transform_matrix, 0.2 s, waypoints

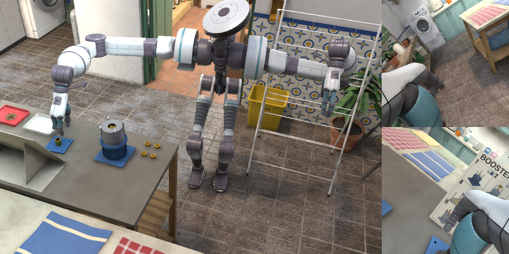R 701 -652 121, 0 0 -100, 100 -2 0, 26, tips 22 25 153, 22 88 155, 9 54 93. L 416 527 258, 0 0 -100, -100 0 0, 119, tips 21 14 152, 30 -130 154, 6 -130 154. Base. Camera 1956 128 1253, -77 -11 -63, -17 98 4
right matrix: 0.017 1.000 -0.001 0.701 1.000 -0.017 0.003 -0.652 0.003 -0.001 -1.000 0.121; gripper: 0.026; thumb: 0.022 0.025 0.153; index: 0.022 0.088 0.155; middle: 0.009 0.054 0.093
left matrix: 0.000 -1.000 0.001 0.416 -1.000 0.000 -0.001 0.527 0.001 -0.001 -1.000 0.258; gripper: 0.119; thumb: 0.021 0.014 0.152; index: 0.030 -0.130 0.154; middle: 0.006 -0.130 0.154
base: 0.000 0.000 0.000

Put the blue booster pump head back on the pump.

right matrix: 0.000 1.000 -0.002 0.701 1.000 0.000 0.003 -0.690 0.003 -0.002 -1.000 0.090; gripper: 0.023; thumb: 0.022 0.029 0.153; index: 0.022 0.089 0.155; middle: 0.008 0.054 0.093
left matrix: 0.000 -1.000 0.001 0.416 -1.000 0.000 0.000 0.527 0.000 -0.001 -1.000 0.258
